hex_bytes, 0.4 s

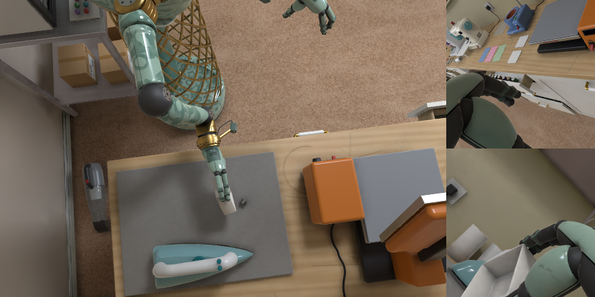R -3 914 72, 19 63 -75, 11 -78 -62, 77, tips 13 -5 105, 18 87 105, 4 82 106. L 192 725 449, 0 100 0, -92 0 40, 81, tips 13 10 103, 18 -89 104, 3 -89 105. Camera 1889, 0 98 19, 100 0 0

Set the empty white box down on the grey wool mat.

76C7A5792810A20B143A7800800800800800800800800800800800800800800800000800800800800800800800800800
